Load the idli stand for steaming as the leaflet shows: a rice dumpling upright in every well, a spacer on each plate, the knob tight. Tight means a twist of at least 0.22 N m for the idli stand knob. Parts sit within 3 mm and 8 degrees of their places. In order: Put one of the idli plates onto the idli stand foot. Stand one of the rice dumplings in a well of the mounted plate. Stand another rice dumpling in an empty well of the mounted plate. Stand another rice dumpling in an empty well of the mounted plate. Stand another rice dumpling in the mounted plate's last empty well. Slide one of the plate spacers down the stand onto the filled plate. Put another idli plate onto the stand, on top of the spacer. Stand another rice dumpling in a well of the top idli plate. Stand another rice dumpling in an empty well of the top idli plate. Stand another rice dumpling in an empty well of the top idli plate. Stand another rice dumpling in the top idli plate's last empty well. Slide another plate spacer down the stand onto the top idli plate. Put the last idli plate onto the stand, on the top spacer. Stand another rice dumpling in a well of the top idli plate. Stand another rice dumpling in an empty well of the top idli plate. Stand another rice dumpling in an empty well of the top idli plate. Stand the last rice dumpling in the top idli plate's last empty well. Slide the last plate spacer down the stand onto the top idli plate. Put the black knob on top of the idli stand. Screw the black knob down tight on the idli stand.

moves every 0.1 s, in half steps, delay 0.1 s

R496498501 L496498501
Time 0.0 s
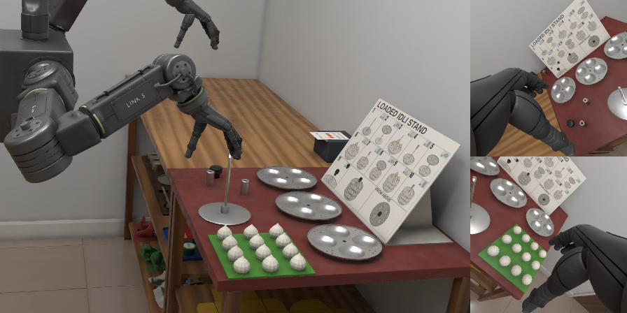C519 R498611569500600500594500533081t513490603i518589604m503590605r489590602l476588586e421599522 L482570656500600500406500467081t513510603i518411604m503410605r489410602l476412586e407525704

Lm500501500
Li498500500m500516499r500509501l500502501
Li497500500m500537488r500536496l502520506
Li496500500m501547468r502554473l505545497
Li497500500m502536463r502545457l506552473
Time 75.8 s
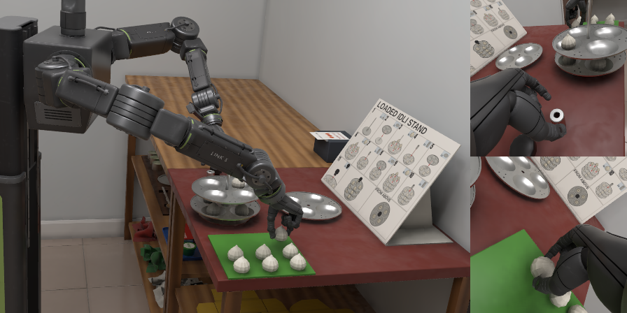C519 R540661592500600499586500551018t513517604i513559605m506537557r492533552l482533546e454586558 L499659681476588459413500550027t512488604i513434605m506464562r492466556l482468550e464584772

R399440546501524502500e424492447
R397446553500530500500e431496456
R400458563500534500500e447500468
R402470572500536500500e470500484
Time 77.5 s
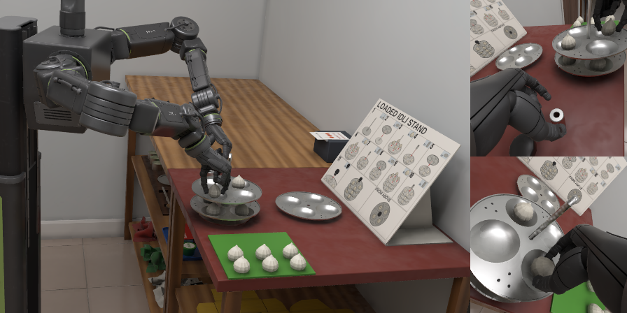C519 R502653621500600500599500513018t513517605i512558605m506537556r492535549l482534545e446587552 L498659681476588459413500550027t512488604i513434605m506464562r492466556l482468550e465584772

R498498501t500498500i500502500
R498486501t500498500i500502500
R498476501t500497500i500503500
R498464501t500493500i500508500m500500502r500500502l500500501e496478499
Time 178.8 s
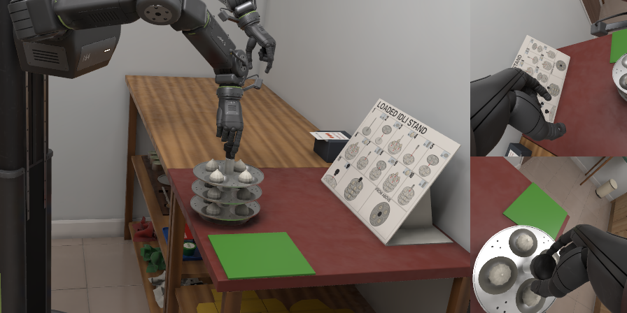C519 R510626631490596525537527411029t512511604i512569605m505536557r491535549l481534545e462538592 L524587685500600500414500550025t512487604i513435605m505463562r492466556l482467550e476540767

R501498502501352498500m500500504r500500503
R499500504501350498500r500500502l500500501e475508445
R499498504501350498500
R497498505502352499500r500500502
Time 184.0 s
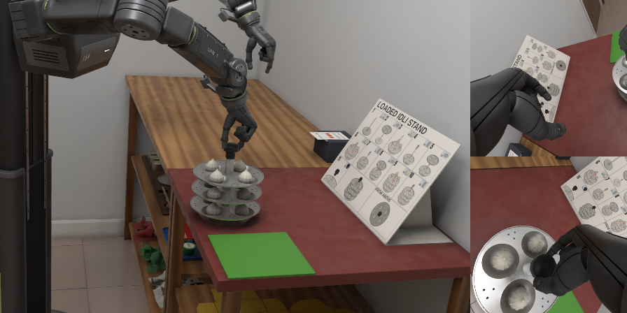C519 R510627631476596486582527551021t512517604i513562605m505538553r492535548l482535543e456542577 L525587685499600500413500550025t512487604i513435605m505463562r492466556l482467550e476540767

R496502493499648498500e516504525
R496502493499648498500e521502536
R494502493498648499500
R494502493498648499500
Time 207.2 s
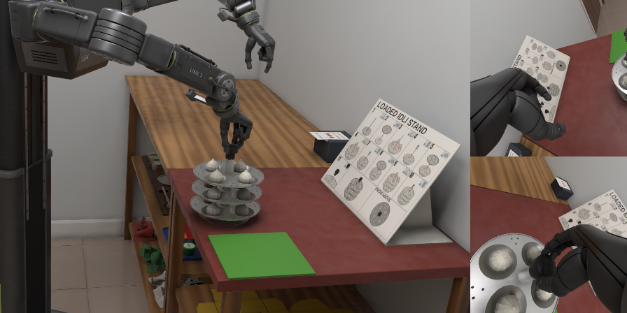C519 R509627631500600499568501573028t508519604i521559605m507561605r492534549l482534544e448552565 L524587685500600500413500550025t512487604i513435605m505463562r492466556l482467550e476541767

R499512496501568502500
R499512496500568500500t513535485m498481493r500501499l500501499
R498512494500570500500
R500510494499570498500t515535485r500501499
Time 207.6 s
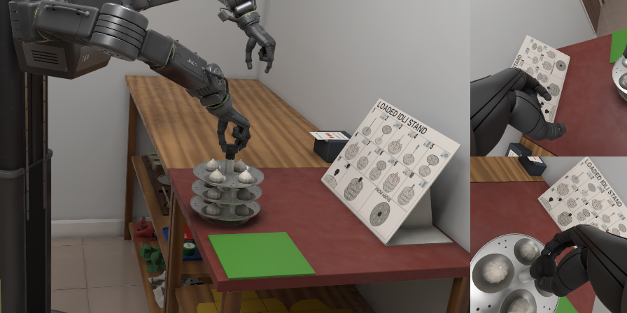C519 R509627632499600500590501544028t507519603i521559605m506561605r492535548l482535543e448553565 L524587685500600500413500550025t512487604i513435605m505463562r492466556l482467550e476541767

R500512494500570500500
R498512494500570500500
R498512494500568500500t517535485
R498512494498550501500
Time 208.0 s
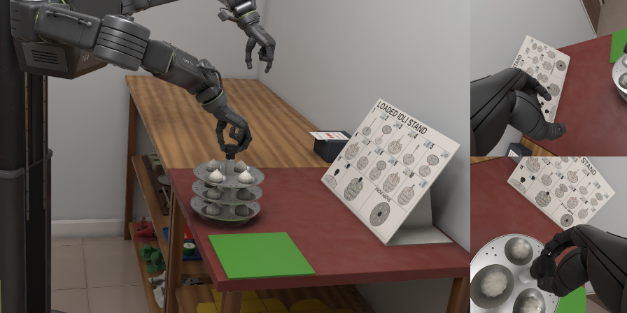C519 R509627632500600501599500513028t506520603i521559605m506561605r492536547l482535543e449557566 L524587685500600500413500550025t512487604i513435605m505463562r492466556l482467550e476541767

R496510495498530501500t519536484r500501500
hold
hold
hold
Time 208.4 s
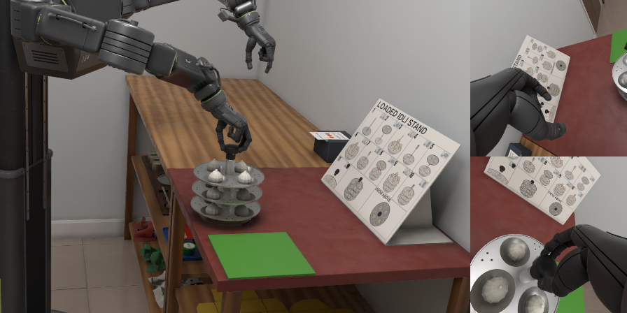C519 R510627631500600500600500497028t506520603i521558605m506561605r492536547l482535543e451559568 L524587685500600500413500550025t512487604i513435605m505463562r492466556l482467550e476541767

Rt520536483i496483494m498480492
R497508497t512519495i498491498m498489497
R497502497501500502500t499500500i500499500m500499500
R497488497t500499500i500501500m500501500e499484498
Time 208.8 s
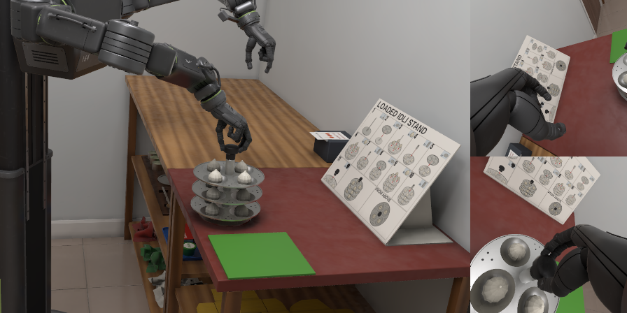C519 R510627631500600500600500497029t506519603i522559605m506562605r492536547l482535543e451559568 L524587685500600500413500550025t512487604i513435605m505463562r492466556l482467550e476541767

R497468497t501499500i500502500m501501500
R495446489t501499500i500502500m500502500
R488432474t501498500i500503500m500503500
R478430448500500500500t503491500i499508500m500508500r500498502l500499502
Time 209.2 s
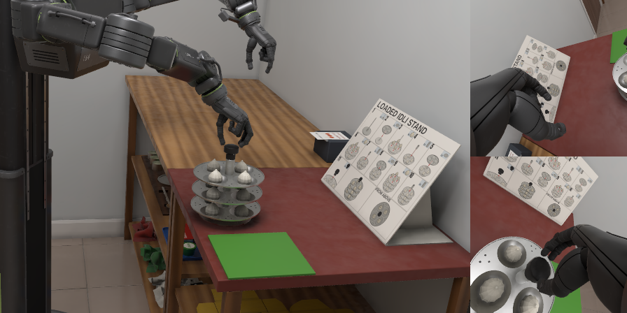C519 R509621630499600501600501497034t506517603i522561605m506564605r492536547l482535543e449554566 L525587685500600500413500550025t512487604i513435605m505463562r492466556l482467550e476540767

R469434422500498500500t504487500i499513500m499512500r500499503l501498503
R459440402500496500500t505490500i499510500m499509500r500498505l501498505e414466427
R451446391t504495501m499504500r500500504l500500503e401468427
R446454393498496501500m500499500r500500502l500500503
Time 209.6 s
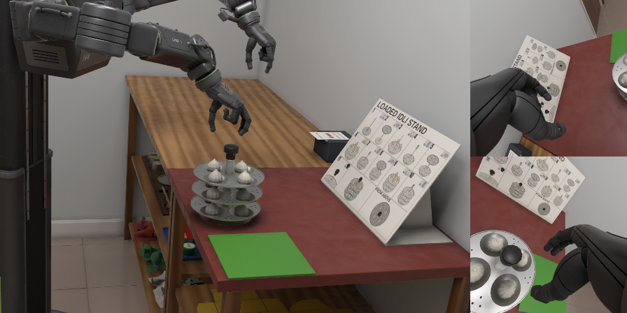C519 R505611618500600501600500498056t511506604i521573605m506575605r492534551l482533547e441550558 L525587685500600500414500550025t512487604i513435605m505463562r492466556l482467550e476540767

R442464402r500500502
R451476425m500499500
R468488455r500500502l500500501
Ri499500500l500500501
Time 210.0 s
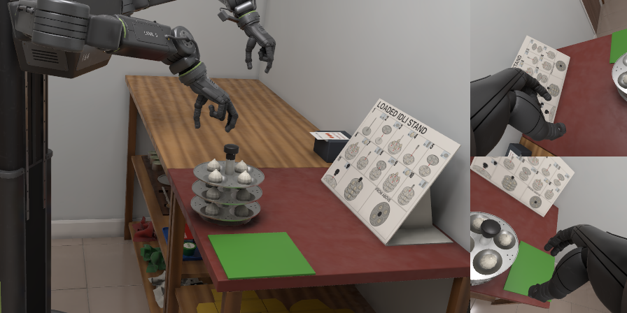C519 R496606603500600500600500499056t512505605i521573605m506574605r492534554l482533549e424547548 L524587685500600500414500550025t512487604i513435605m505463562r492466556l482467550e476540767

Rr500500501
hold
Rr500499501
hold
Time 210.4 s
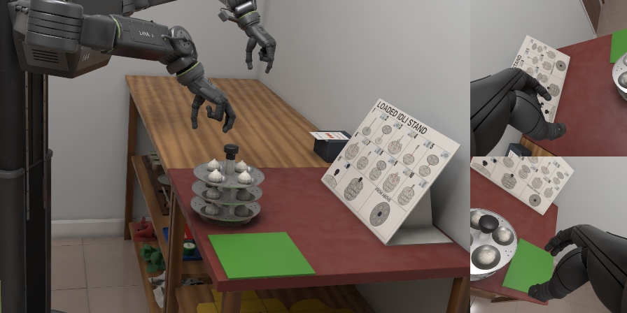C519 R496606601499600500600501499056t512505605i520573605m506574605r492534555l482533550e421548547 L525587685499600500414500550025t512487604i513435605m505463562r492466556l482467550e476540767

hold
hold
hold
hold
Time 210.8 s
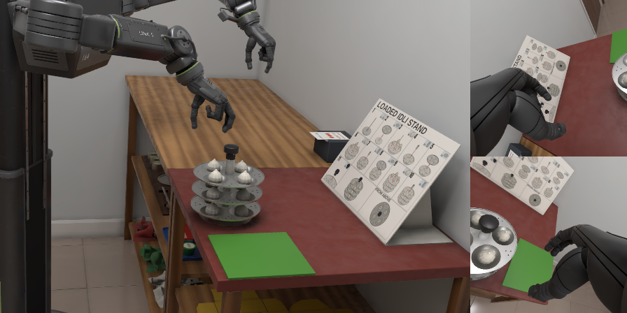C519 R496606601500600500600500499056t512505605i520573605m506574605r492534555l482533550e421548547 L524587685500600500413500550025t512487604i513435605m505463562r492466556l482467550e476540767

hold
hold
hold
hold
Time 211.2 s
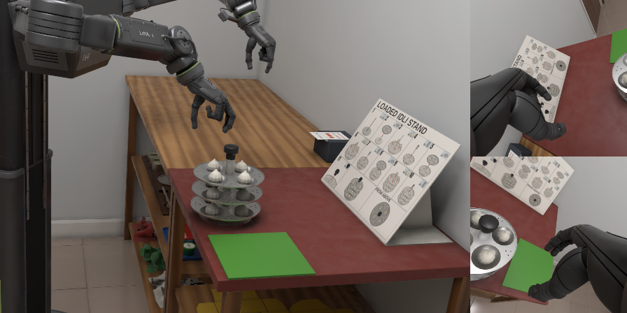C519 R496606601499600500600501499056t512505605i520573605m506574605r492534555l482533550e421548547 L524587685500600500414500550025t512487604i513435605m505463562r492466556l482467550e476540767

hold
hold
hold
hold
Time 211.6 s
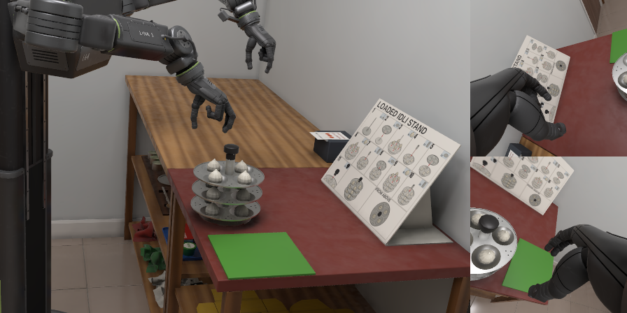C519 R496606601499600500600501499056t512505605i520573605m506574605r492534555l482533550e421548547 L524587685500600500414500550025t512487604i513435605m505463562r492466556l482467550e476540767

done
